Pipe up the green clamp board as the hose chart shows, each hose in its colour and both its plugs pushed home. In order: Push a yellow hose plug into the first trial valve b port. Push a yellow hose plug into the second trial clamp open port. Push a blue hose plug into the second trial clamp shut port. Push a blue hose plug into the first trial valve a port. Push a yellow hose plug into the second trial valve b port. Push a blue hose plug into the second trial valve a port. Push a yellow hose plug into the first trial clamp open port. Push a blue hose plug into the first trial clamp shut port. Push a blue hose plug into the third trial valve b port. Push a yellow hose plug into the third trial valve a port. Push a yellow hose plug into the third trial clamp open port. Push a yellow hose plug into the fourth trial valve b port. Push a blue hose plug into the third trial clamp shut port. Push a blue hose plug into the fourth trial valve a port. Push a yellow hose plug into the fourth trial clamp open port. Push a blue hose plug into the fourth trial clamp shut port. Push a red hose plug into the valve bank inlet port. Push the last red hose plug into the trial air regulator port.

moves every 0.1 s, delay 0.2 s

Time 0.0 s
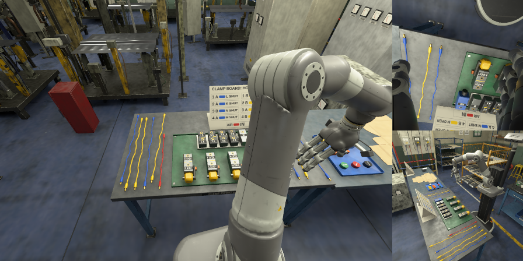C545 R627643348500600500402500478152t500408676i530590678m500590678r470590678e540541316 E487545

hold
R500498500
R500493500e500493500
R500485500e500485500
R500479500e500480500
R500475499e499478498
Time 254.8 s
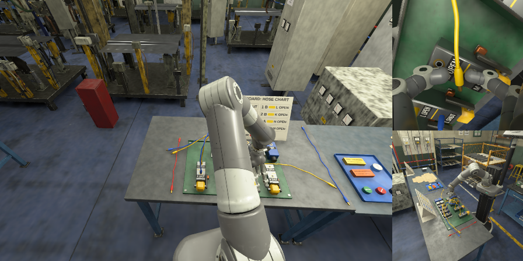C545 R572710375496600495540497408022t500475658i530620661m500521660r470624657e517569343 E487545

R499501498500497500500i500503497
R501502499i500503497
Ri500503497
Rt500501500i500503497
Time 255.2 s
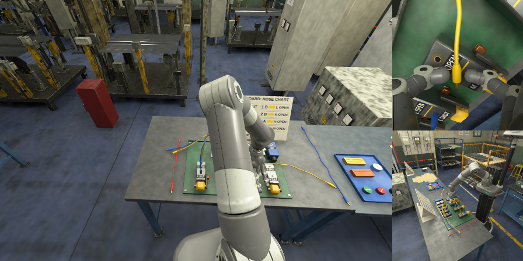C545 R572710374497600495546497411022t500475659i530618663m500521660r470624657e517568343 E487545

Ri500504496
hold
Rt500505500i500509492m500495500
hold
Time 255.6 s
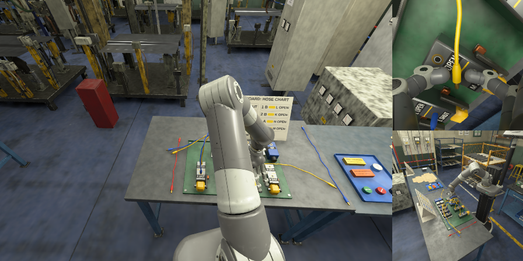C545 R572710374497600495546497411022t500476658i530615665m500521660r470624657e517568343 E487545

Rm500495500
Rt500503500m500495500
Rt500503500m500495500
Rt500499500m500499499
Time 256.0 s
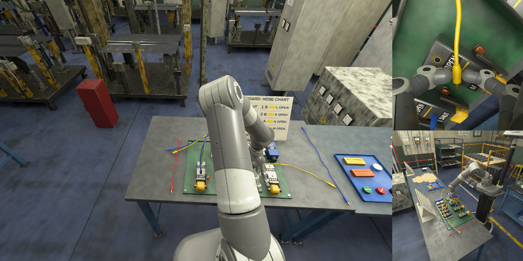C545 R572710374497600495546497411012t500480658i530619662m500516660r470624657e517569343 E487545

R500501500t500506496i500503498m500488492r500498502
Rt500513492i500499501m500477485r500494505
Rt500517489i500495504m500473481r500491508
Ri500491507m500475483r500492507
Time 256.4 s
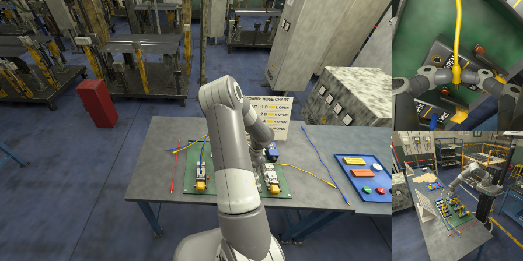C545 R572711374497600494546497411007t500482657i530621661m500512658r470622659e517569343 E487545

Rt500518490i500491506m500473483r500492506
Ri500493505r500492505
Ri500493505r500495504
R500497500i500492505m500473482
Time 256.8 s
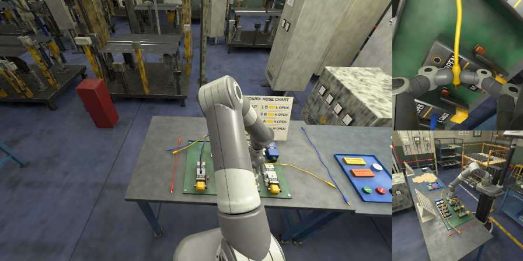C545 R572711374497600494546496411006t500483656i530610668m500512659r470609669e517569343 E487545

R500487500i500496503m500473481r500502499
R500476500
R501466500501501499500
R501459501501501498500i500502498m500472480
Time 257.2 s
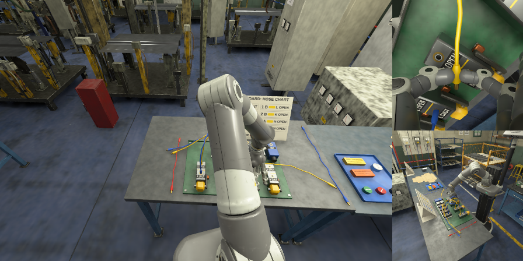C545 R572705374497600495546497411005t500483656i530606672m500512659r470608670e516565340 E487545

R502456501501502497500
R502456502501502495500
R502456503501502494500
R503456503502503493500
